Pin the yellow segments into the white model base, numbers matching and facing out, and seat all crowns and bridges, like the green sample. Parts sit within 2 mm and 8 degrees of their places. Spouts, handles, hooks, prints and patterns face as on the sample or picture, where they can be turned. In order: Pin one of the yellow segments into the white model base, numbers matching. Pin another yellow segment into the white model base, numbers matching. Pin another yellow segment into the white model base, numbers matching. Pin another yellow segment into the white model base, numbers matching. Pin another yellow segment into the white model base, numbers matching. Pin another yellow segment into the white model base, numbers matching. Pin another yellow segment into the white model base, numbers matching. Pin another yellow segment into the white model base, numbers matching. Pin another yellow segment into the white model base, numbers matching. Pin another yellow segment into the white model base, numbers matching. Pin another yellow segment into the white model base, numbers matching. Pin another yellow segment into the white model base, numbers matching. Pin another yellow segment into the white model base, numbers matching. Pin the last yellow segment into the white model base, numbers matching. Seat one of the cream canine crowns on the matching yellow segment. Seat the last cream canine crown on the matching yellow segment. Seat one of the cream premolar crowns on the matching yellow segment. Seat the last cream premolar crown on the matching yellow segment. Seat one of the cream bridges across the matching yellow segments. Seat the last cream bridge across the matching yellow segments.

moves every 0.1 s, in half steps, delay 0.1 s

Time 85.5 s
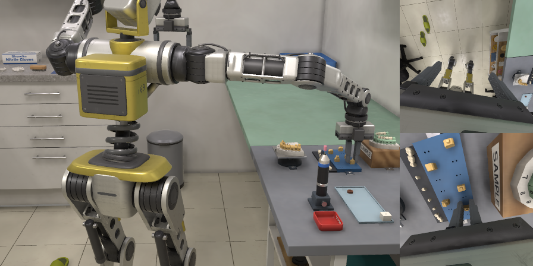C519 R622647617500600500600500504014e573564573 L473571690500600500595500470110e402522685

R498464501500502500500
R491442504500518500500
R478430506500534500500
R456428511500546500500
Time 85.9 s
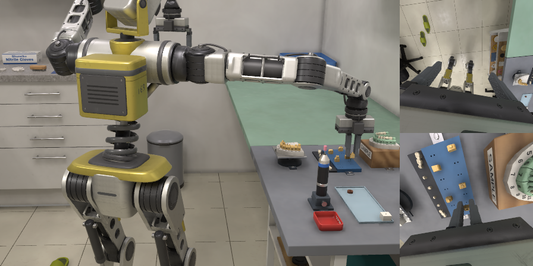C519 R622640618500600500600500498014e572563569 L473571690500600500595500470110e402522685

R433436519499552502500
R415458525499552502500e484512467
R406480527500552500500
R401494529500554500500
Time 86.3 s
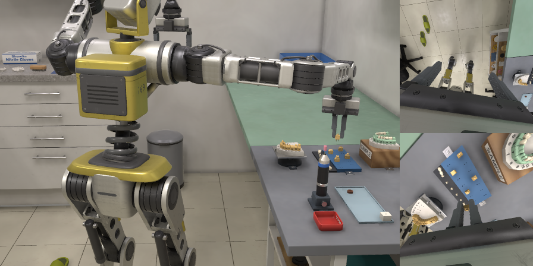C519 R608626621500600500592500462014e569565560 L473571690500600500595500470110e402522685

R399500529499554502500
R399502529499554502500
R402502527499554502500
R415508523501546502500e502504509
